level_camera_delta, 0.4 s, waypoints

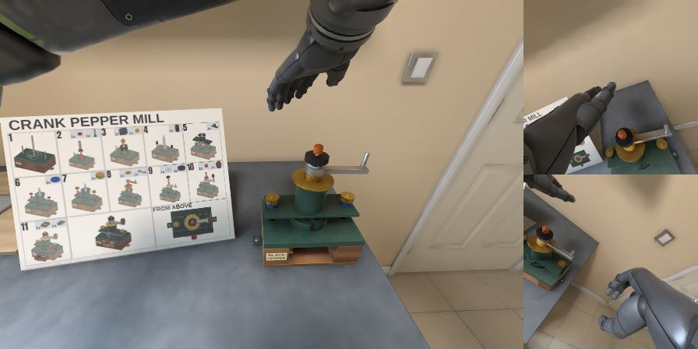R 319 60 185, 0 100 0, -1 0 100, 36, tips 15 21 124, 23 72 125, 6 72 126, -10 40 66, -21 39 60. L 91 90 292, 18 97 16, 29 10 -95, 32, tips 63 -99 77, 25 -142 99, 4 -150 106, -18 -136 106, -39 -111 95. Base. Head 0 17. Camera 363, 0 52 85, 100 0 0

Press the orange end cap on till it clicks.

R500500500500500500499t500500500r500500499l501500500 L500507503503501503498t492495498i502498497m500497497r500492492l500489491 B500500500 E500501
